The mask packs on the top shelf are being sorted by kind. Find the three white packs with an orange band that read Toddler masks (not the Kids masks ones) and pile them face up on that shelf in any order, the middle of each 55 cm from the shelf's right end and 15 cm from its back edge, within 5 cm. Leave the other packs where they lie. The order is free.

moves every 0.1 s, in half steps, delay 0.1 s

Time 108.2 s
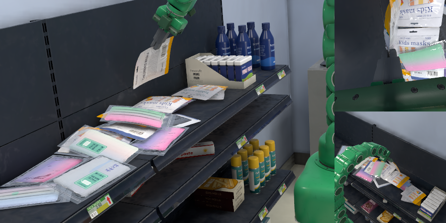C516 R484574681446579529570561462002e577497632

R549506599502510501500e521508549
R549506599503510499500e518508548
R549508599503508499500e520510553
R549510599502508501500
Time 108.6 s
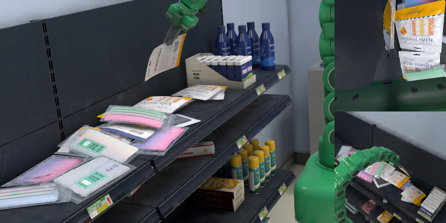C516 R494575703448579532567561458002e583499645

R549510599502510501500
R549506599503510499500
R549504601503510499500
R547506598502510501500
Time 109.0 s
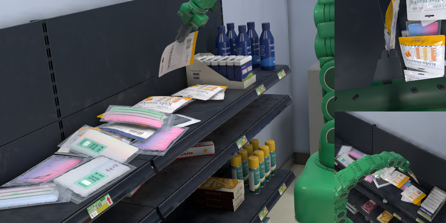C516 R505577725450579535564561454002e588502659

R547516594502510501500
R544524584502508501500
R533540558503506499500
R522560528
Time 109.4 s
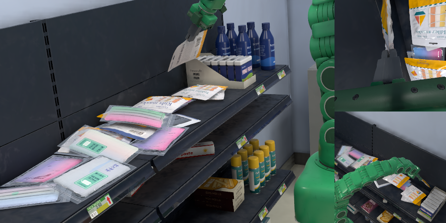C516 R514581745452579538561562450002e593507672

R516570508
R519568494
R527562482502500501500
R535554476
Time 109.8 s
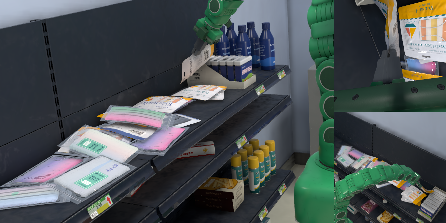C516 R519596745452579539561562450002e594513676

R541550473501500503500
R541548473
R538548475501500503500
R535548478
